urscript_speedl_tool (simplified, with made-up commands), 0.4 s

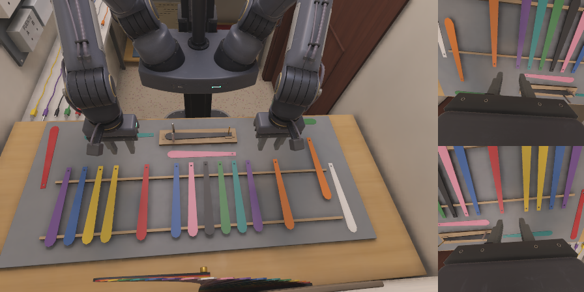R -215 573 331, 0 100 0, -100 0 -8, 35. L 179 563 354, 0 100 0, -100 0 -8, 36. Base. Camera 1552, 6 85 52, 100 -7 0

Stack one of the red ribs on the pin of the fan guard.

right: speedl(in_tool([0.107, -0.056, 0.128, 0.00, 0.00, 0.00]), a=5)
right: rq_move(174)
left: speedl(in_tool([0.092, -0.099, 0.139, 0.00, 0.00, 0.00]), a=5)
left: rq_move(172)
set_base([0.000, 0.000, 0.000])
